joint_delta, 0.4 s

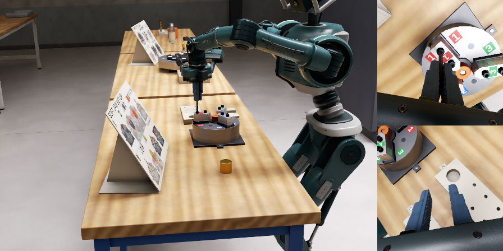R joints 103 91 -101 119 -66 60 -37, 402 -302 199, 31 55 -77, 86 -50 -1, 26. L joints 112 6 -113 81 115 -75 12, 471 -19 175, 0 0 -100, -82 -57 0, 6. Torso joints 372. Base. Camera 672 1836 692, -8 -94 -32, -100 9 -2

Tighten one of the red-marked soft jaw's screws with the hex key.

R500501500501500500500500 L485508522497483484375494 B500500500
